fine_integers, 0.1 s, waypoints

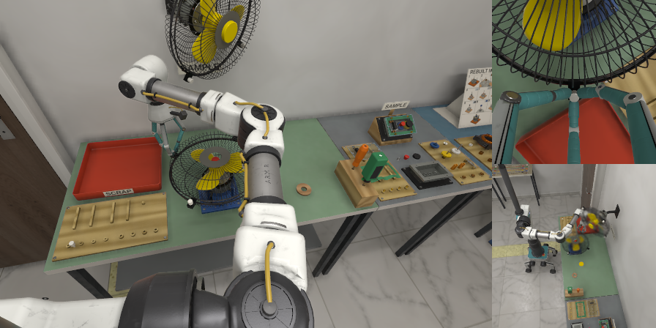R 647 9 958, -4 -7 -100, -55 83 -4, 8, tips 0 -10 198, 9 6 198, -9 5 199. Base. Camera -38 -154 1601, 69 -10 -72, -9 -99 6
64682,937,95819,8924,-29507,841,795,0,-1010,19841,896,588,19825,-903,497,19895,0,0,0

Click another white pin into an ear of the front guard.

64466,436,96891,8908,-29579,985,671,0,511,19317,-1002,-562,18974,1145,-641,18946,23,-20,-1
